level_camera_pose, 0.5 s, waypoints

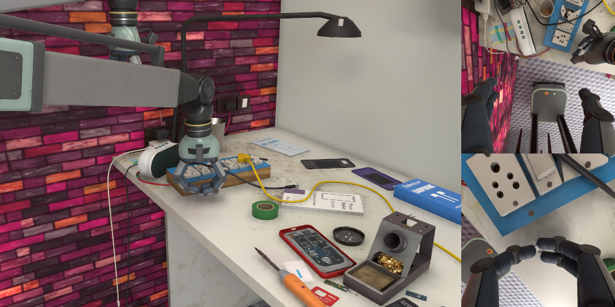R -62 419 903, 3 100 5, 100 -3 9, 3, tips 0 -12 129, 12 6 130, -12 10 131. L -229 201 966, 0 100 0, 68 0 -73, 126, tips 0 75 145, 12 -74 147, -12 -74 147. Camera 440, 0 34 94, 100 -1 0
R484605476503600505600497509003t500500500i500500500m500500500 L443550492500600500568500427126t500500500i500500500m500500500

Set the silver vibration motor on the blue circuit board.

R486602474503600504600497509000t500503499i500498499m500496498 L443550491
